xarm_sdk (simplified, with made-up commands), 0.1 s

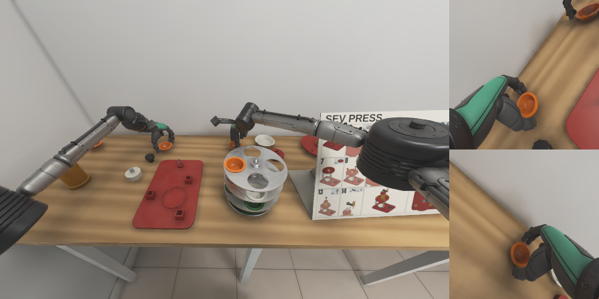R 681 -48 25, 1 0 -100, 100 8 1, 65, tips 15 7 124, 24 87 125, 6 86 125, -10 40 66, -21 39 60. L 677 266 25, 1 0 -100, -90 43 -1, 65, tips 15 -6 124, 24 -86 125, 7 -86 125, -10 -40 66, -21 -39 59. Base. Head 0 32. Camera 149 0 437, 77 0 -64, 0 -100 0
right.set_servo_cartesian([680.9, -47.7, 24.9, 179.2, 0.0, 94.5])
right.set_gripper_position(573)
right.move_thumb(15.0, 6.8, 124.2)
right.move_index(23.9, 86.8, 125.2)
right.move_middle(5.9, 86.3, 125.1)
right.move_ring(-9.9, 40.4, 66.1)
right.move_little(-21.1, 39.4, 59.6)
left.set_servo_cartesian([676.6, 266.4, 24.7, -179.4, 0.2, -115.6])
left.set_gripper_position(575)
left.move_thumb(15.4, -6.4, 124.4)
left.move_index(23.7, -86.2, 124.9)
left.move_middle(6.7, -86.4, 124.9)
left.move_ring(-9.8, -39.9, 66.0)
left.move_little(-21.2, -39.2, 59.3)
base.move(0.0, 0.0, 0.0)
head.move(0.0, 32.1)

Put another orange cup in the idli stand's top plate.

right.set_servo_cartesian([680.5, -47.9, 24.4, 179.2, -0.1, 94.5])
right.set_gripper_position(564)
right.move_thumb(15.0, 8.4, 124.2)
right.move_index(23.9, 85.3, 125.2)
right.move_middle(5.8, 84.8, 125.1)
right.move_little(-20.8, 39.5, 59.7)
left.set_servo_cartesian([676.4, 266.9, 24.5, -179.4, 0.2, -115.5])
left.set_gripper_position(567)
left.move_thumb(15.4, -7.9, 124.4)
left.move_index(23.6, -84.3, 124.9)
left.move_middle(6.7, -85.0, 125.0)
left.move_little(-21.7, -39.1, 59.2)
base.move(0.0, 0.1, 0.0)
